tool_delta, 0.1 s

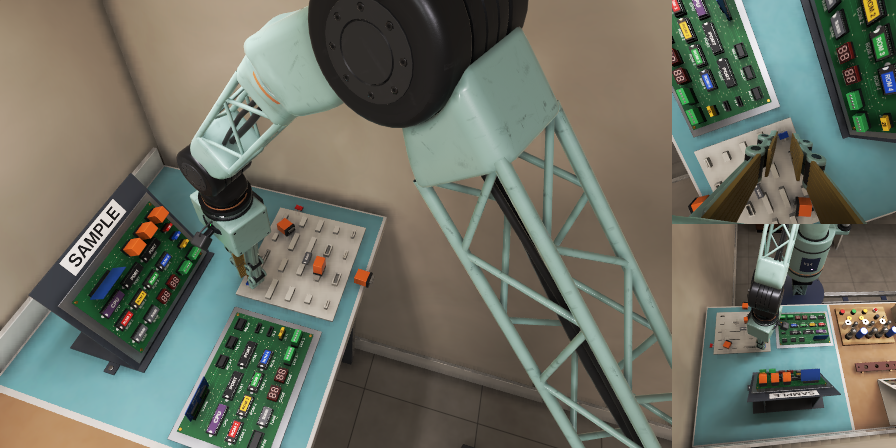R -189 851 570, 1 100 5, -70 -3 71, 27. Camera 907, -1 77 64, 100 1 0

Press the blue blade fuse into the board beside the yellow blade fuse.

R501499499496493526500
